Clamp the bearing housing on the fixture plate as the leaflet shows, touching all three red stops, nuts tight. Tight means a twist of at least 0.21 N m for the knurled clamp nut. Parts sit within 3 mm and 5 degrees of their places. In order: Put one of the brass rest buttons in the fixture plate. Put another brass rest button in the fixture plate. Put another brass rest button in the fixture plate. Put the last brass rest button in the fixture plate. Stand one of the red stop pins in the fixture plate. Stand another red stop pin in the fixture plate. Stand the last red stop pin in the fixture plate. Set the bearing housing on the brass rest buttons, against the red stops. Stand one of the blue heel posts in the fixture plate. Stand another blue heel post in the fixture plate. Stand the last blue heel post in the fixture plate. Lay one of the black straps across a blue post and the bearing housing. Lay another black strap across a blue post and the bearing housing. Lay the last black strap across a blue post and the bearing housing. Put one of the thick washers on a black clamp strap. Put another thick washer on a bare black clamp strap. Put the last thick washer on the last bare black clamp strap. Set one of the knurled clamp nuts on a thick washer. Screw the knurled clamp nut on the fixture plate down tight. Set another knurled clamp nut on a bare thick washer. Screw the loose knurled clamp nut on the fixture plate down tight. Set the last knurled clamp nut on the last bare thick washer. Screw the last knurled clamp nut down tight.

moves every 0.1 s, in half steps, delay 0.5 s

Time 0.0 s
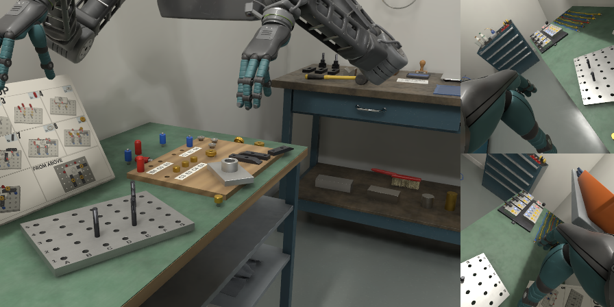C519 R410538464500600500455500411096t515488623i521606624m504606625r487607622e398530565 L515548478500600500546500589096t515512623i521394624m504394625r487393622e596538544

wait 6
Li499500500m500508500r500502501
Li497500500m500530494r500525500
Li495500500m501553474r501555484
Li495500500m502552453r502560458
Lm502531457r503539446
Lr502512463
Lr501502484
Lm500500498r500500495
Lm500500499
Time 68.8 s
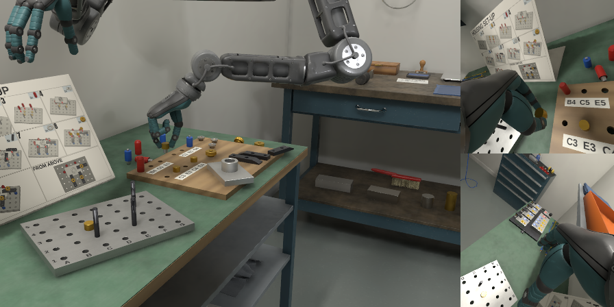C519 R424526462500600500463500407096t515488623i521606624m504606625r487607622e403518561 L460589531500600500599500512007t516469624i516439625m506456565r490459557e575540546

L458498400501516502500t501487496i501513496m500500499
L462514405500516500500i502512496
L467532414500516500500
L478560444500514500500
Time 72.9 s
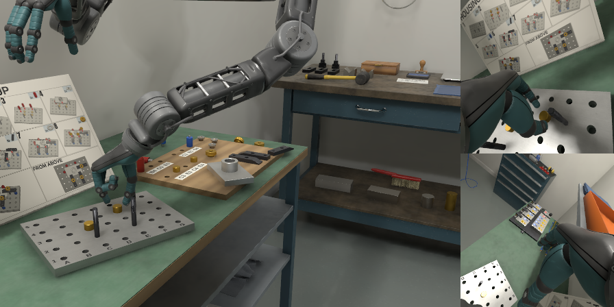C519 R424526462500600500463500407096t515488623i521606624m504606625r487607622e403518561 L440604484499600500598501480015t515475624i515432625m507457570r490460562e536530521

L544490608500470500500m500500501
L544492608502470499500
L544492608502470499500
L546492608502470499500
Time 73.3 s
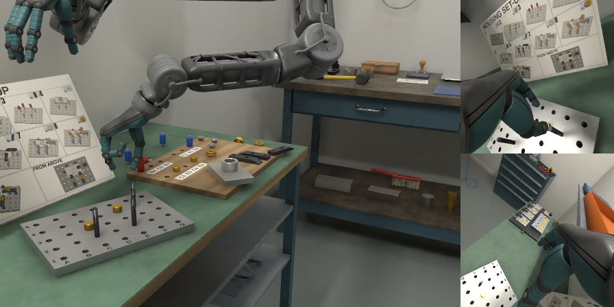C519 R424526462500600500463500407096t515488623i521606624m504606625r487607622e403518561 L446586495499600499600501501018t515477624i516430625m506457574r490460565e555533523

L546492608500470500500
L544492608500470500500
L544492608499470498500
L546492608499472498500
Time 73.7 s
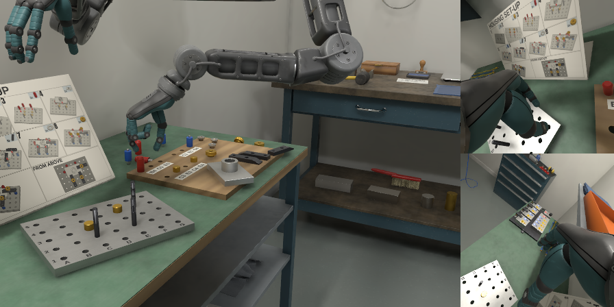C519 R424526462500600500463500407096t515488623i521606624m504606625r487607622e403518561 L454584515499600500598501520018t515477624i516430625m506457574r490459566e566537533

L545492606499472498500
L545496604500470500500
L541516598500470500500e531482591
L538542587499472498500e525480578
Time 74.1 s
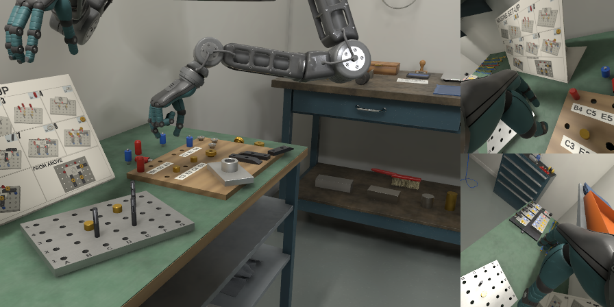C519 R424526462500600500463500407096t515488623i521606624m504606625r487607622e403518561 L464582537499600500591501541018t515477624i516430625m506457574r490459566e576541552

L524572555499474498500e508486556
L512586526500476500500e494496537
L504576505
L502552499500496500500
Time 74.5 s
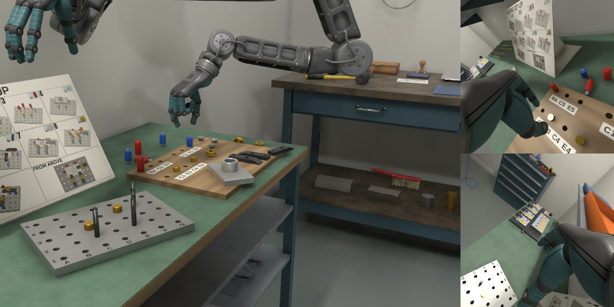C519 R423526462500600500463500407096t515488623i521606624m504606625r487607622e403518561 L473581559499600501580501560018t515477624i516430625m506457574r490459566e584540573

L500526500
L500510500
hold
hold
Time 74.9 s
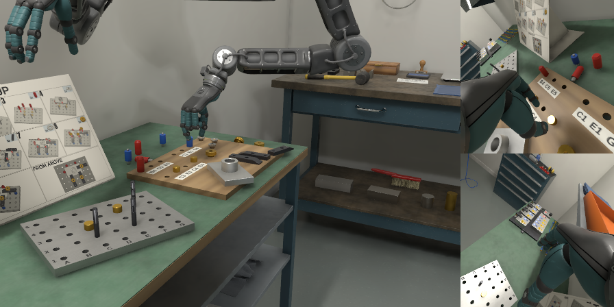C519 R423526462500600500463500407096t515488623i521606624m504606625r487607622e403518561 L478597569499600500567500574018t515477624i516430625m506457574r490459566e586538586

L498510494
L495522489498500499500
L495534489
L495536491t500496500i500504500
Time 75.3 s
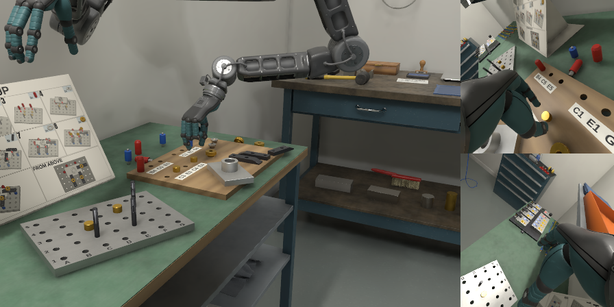C519 R424526462500600500463500407096t515488623i521606624m504606625r487607622e403518561 L478601569499600501567500574018t515477624i516430625m506457574r490459566e586538586

L498532494
L499522498t500496500i500505500
L500512500t500496500i500505500
Li500505500
Lt500496500i500505500
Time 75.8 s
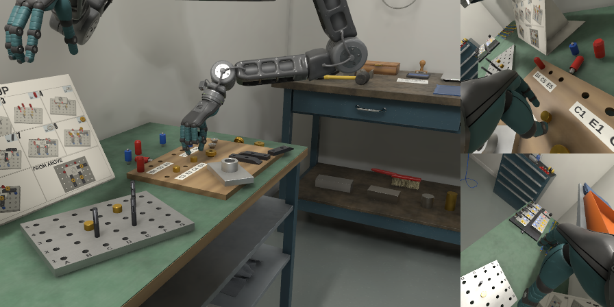C519 R423526462500600500463500407096t515488623i521606624m504606625r487607622e403518561 L477605567500600500567500574018t515477624i516430625m506457574r490459566e584539586

Lt500496500i500505500
Lt499501500i500506500
Lt500498499i500504499
L502500501t500492498i501509497m500500498r500500498
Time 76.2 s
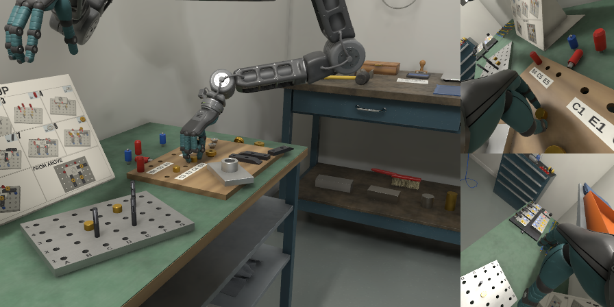C519 R424526462500600500463500407096t515488623i521606624m504606625r487607622e403518561 L476610566500600499567501574011t515472624i516435626m506457574r490459566e583540585

L501484502t501484496i502512495m500500497r500500497
L498462501
L497434497500506500500t501484495i502513495m500500497r500500497e513494488
L495416489500514500500t501489497i501510497m500500497r500500497e517496474
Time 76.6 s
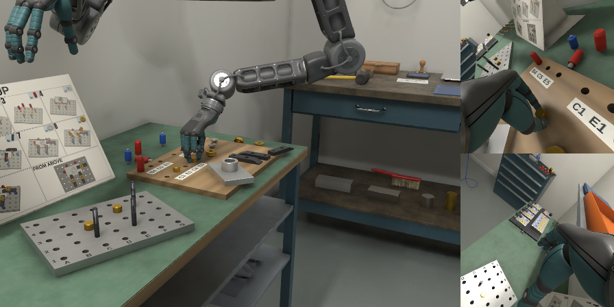C519 R424526462500600500463500407096t515488623i521606624m504606625r487607622e403518561 L476610566500600499567501574008t515470625i516438626m506457574r490459566e583540585

L488414464500520500500t501488497i502511497m500500497e511502457
L479426442500524500500t501487496i502513496m500500497r500500497e499508438
L472450417500528500500t502486496i503515495m500500497
L469476401500528500500m500500497r500499497
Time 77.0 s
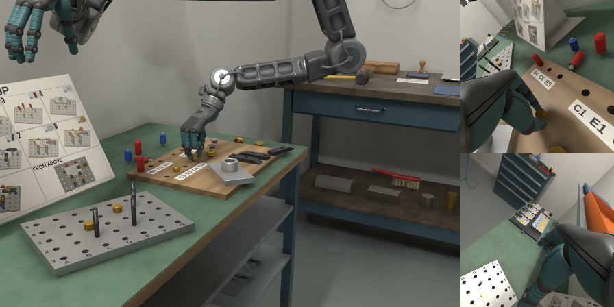C519 R423526462500600500463500407096t515488623i521606624m504606625r487607622e403518561 L476605567500600500567500574006t515469624i516440625m506457572r490459563e584539585

L466490395500528500500m500500497
L466494395500526500500t501488497i501512496m500500497r500499498
L467494395502526499500t501489497i501511496r500499498
L467494395502528499500t501491498i501509497m500499498
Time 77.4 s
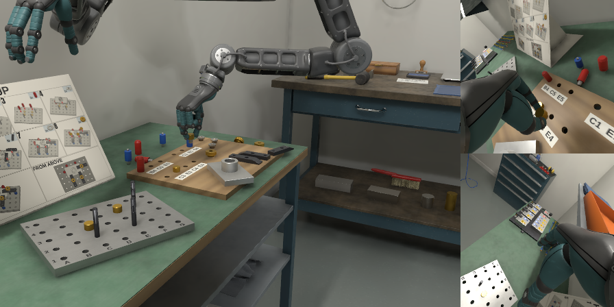C519 R424526462500600500463500407096t515488623i521606624m504606625r487607622e403518561 L474590560500600499576501565006t515469624i516440626m506456569r490459560e585539577

L466494395501528502500t501489497i501511496r500499499
L466494395501526502500t501488496i501512496
L466494397502526499500t502486496i502514496
L466494395502528499500t501485495i502514495
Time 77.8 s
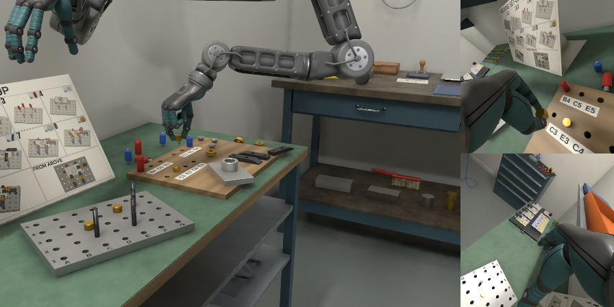C519 R424526462500600500463500407096t515488623i521606624m504606625r487607622e403518561 L468586540500600499588501548006t515469624i516440626m506456565r490458557e580541558

L466494397501528502500t501486496
L468494397501526502500
L469496399500526500500
L467502401500528500500
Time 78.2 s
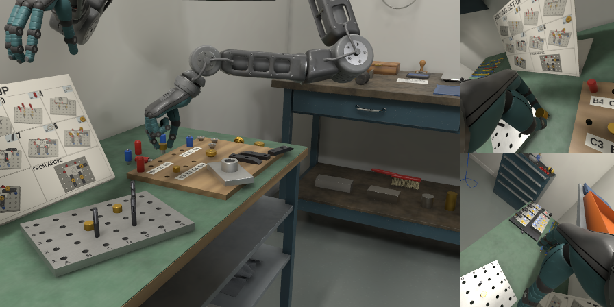C519 R424526462500600500463500407096t515488623i521606624m504606625r487607622e403518561 L460585518500600499596500529007t515469624i516440625m506455563r490457555e574537539

L471528413500528500500
L477556428500528500500
L488578458500524500500
L497582482500520500500
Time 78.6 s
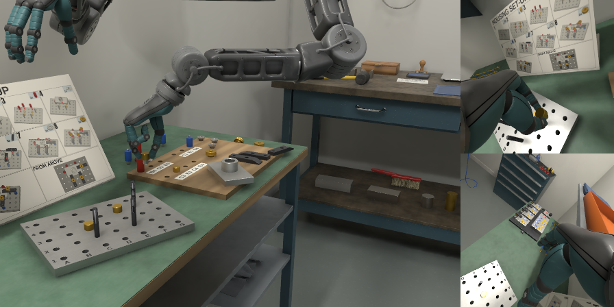C519 R424526462500600500463500407096t515488623i521606624m504606625r487607622e403518561 L453585497500600499600500509006t515469624i516440625m506455563r490457555e564531523

L503570497
L502548499498504501500
L502524499
Lt501490497i502510497
